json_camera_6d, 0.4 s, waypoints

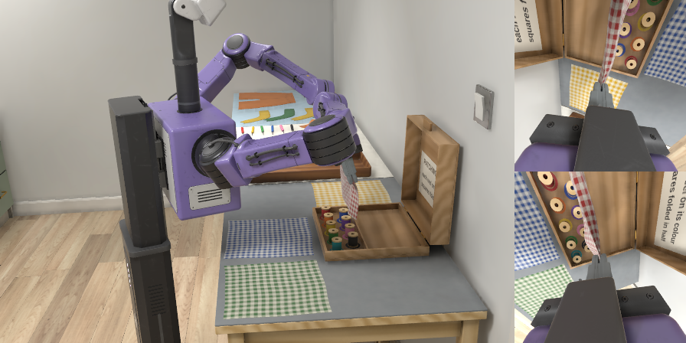R 259 18 1563, 33 88 33, 94 -32 -9, 2. L 252 -46 1740, 33 89 33, -94 32 9, 2. Base. Camera 762, -5 -94 -34
{"right": {"position": [0.259, 0.018, 1.563], "rotation": [-0.024, -0.344, 0.939, 0.944, -0.318, -0.092], "gripper": 0.002}, "left": {"position": [0.252, -0.046, 1.740], "rotation": [0.022, 0.338, -0.941, -0.945, 0.316, 0.091], "gripper": 0.002}, "base": [0.000, 0.000, 0.000]}

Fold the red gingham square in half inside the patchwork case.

{"right": {"position": [0.333, 0.038, 1.535], "rotation": [-0.023, -0.341, 0.940, 0.896, -0.424, -0.132], "gripper": 0.001}, "left": {"position": [0.327, -0.027, 1.713], "rotation": [0.023, 0.339, -0.940, -0.894, 0.428, 0.132], "gripper": 0.000}, "base": [0.000, 0.000, 0.000]}
